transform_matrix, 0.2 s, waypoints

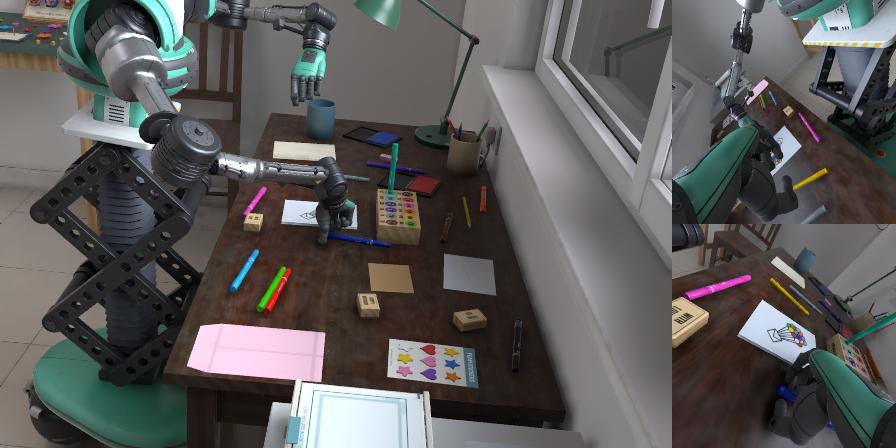R 446 -120 -4, 0 0 -100, 13 99 0, 14, tips 18 27 106, 17 67 107, 6 43 74, -10 40 66, -22 39 60. L 350 188 198, 0 2 -100, 17 99 2, 14, tips 17 -26 106, 17 -67 107, 7 -44 74, -10 -40 66, -22 -39 60. Base. Camera 477 -1621 780, -1 90 -44, 100 5 8
right matrix: -0.992 0.126 -0.004 0.446 0.126 0.992 0.001 -0.120 0.004 0.000 -1.000 -0.004; gripper: 0.014; thumb: 0.018 0.027 0.106; index: 0.017 0.067 0.107; middle: 0.006 0.043 0.074; ring: -0.010 0.040 0.066; little: -0.022 0.039 0.060
left matrix: -0.986 0.169 -0.001 0.350 0.169 0.986 0.016 0.188 0.004 0.016 -1.000 0.198; gripper: 0.014; thumb: 0.017 -0.026 0.106; index: 0.017 -0.067 0.107; middle: 0.007 -0.044 0.074; ring: -0.010 -0.040 0.066; little: -0.022 -0.039 0.060
base: 0.000 0.000 0.000

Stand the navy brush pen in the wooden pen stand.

right matrix: -0.992 0.126 -0.004 0.446 0.126 0.992 0.000 -0.120 0.004 -0.001 -1.000 -0.004; thumb: 0.017 0.029 0.106; index: 0.017 0.066 0.108; ring: -0.010 0.041 0.065
left matrix: -0.986 0.169 -0.001 0.351 0.169 0.986 0.017 0.188 0.004 0.016 -1.000 0.198; thumb: 0.016 -0.026 0.106; little: -0.021 -0.039 0.059
